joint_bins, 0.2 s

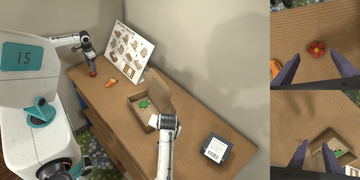R joints 79 46 -61 103 87 -88 20, 516 -154 161, 24 32 -92, -58 80 13, 40. L joints 122 84 -125 91 93 -87 13, 399 536 64, 0 0 -100, -12 99 0, 85. Torso joints 365. Base. Camera 180 -496 979, 32 58 -75, 87 -49 0

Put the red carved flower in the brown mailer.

128 128 128 129 128 128 128 79 121 128 126 128 127 137 128 169 128 128 128 128
